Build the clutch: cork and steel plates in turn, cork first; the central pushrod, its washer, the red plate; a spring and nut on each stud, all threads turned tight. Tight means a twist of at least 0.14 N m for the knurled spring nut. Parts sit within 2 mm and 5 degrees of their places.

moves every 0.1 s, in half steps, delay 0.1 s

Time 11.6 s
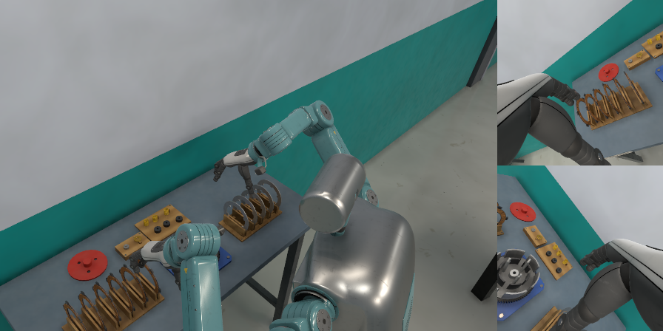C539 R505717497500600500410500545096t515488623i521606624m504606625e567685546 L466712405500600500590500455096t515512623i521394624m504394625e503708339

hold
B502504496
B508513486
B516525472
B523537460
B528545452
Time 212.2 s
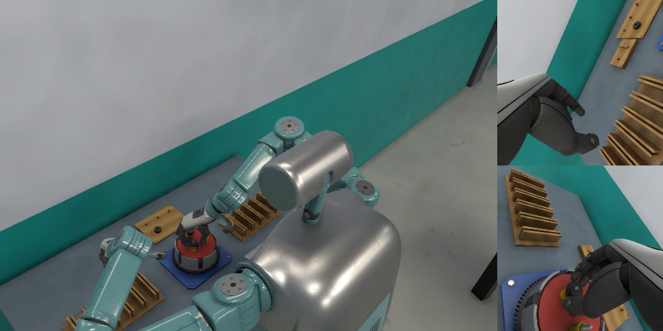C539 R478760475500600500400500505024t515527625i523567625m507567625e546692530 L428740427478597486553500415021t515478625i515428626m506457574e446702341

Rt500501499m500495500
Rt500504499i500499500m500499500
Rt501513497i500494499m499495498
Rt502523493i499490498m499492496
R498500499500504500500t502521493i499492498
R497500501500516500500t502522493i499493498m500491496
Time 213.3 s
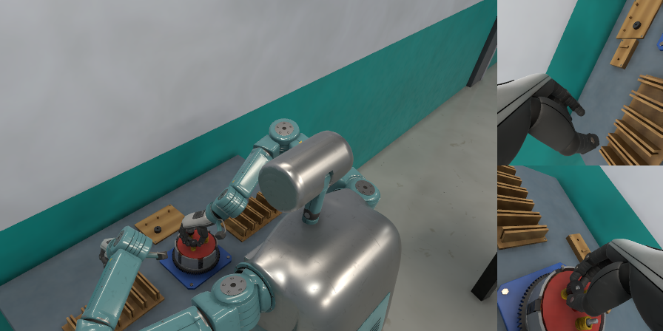C539 R478761475500600500406500533016t512532624i524563624m507564625e541692527 L428740427478597486553500415021t515478625i515428626m506457574e446702341

R497498503500540500500
R497498503502538501500t509524490m499487494
R497498503502528501500
R498498504500520500500t511525490e489496486
R498498504500516500500
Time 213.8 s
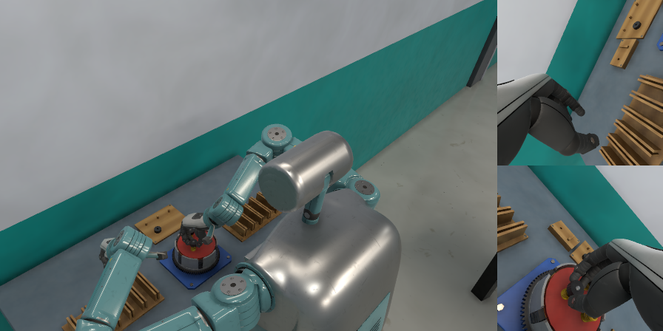C539 R478761475500600500419500559015t510533623i524562624m506564625e536694521 L428740427478597486553500415021t515478625i515428626m506457574e446702341

R497498501500514500500
R496498500500514500500t511525491i497491497m499491496
R496498500500516500500
R496498498499526502500
R495498498499534502500
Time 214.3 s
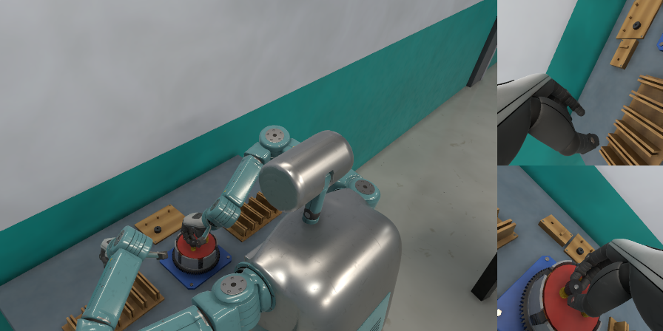C539 R478761475501600500428500569014t511533624i523564625m505561624e534694519 L428740427478597486553500415021t515478625i515428626m506457574e446702341

R495498498502538501500e478520475
R494498499502538501500t514524490i498489496m501493497e480532476
R493498497499528502500
R493498497499518502500e492520488
R491498496499514502500e493518490
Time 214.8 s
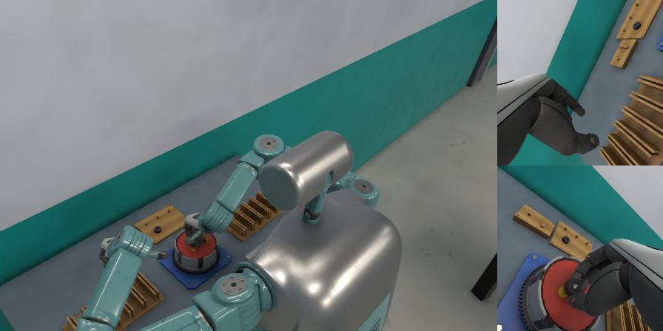C539 R479761476501600500450500587012t510534623i523564624m506558623e530699514 L428740427478596486553500415021t515478625i515428626m506457574e446702341

R490498498499514502500
R490496498499514502500t516523491i498488496m499495499
R491496496500514500500
R491498496499514502500
R490498498499514502500t517524490m500496498
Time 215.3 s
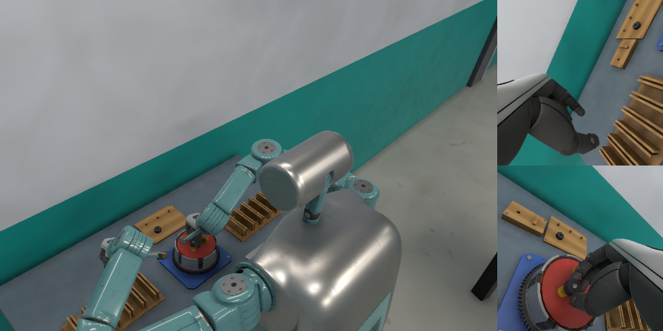C539 R479761476501600500460500591011t509534623i523564624m506558623e528702512 L428740427478596486553500415021t515478625i515428626m506457574e446702341

R490498498499514502500
R490498498499514502500
R490496498499514502500
R488496497501514503500
Rt518523491i499487496m500499500
